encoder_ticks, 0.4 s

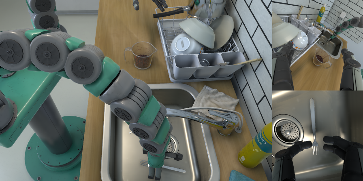R joints 21 15 -26 19 44 17 75, 684 -149 773, 9 1 -100, 13 -99 0, 26, tips 0 -22 130, 12 21 131, -12 21 131. L joints 47 4 25 31 18 19 0, 484 359 1075, 64 -65 -40, -56 -76 34, 126, tips 0 75 145, 12 -74 147, -12 -74 147. Camera 697 -441 1604, -19 57 -80, 94 33 1
2292,2214,1751,2260,2554,2244,2900,26,0,-22,130,12,21,131,-12,21,131,2588,2091,2337,2396,2257,2264,2053,126,0,75,145,12,-74,147,-12,-74,147

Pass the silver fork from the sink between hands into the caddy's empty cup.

2309,2225,1745,2244,2524,2245,2938,22,0,-21,130,12,18,131,-12,18,131,2587,2091,2337,2396,2257,2264,2053,126,0,75,145,12,-74,147,-12,-74,147
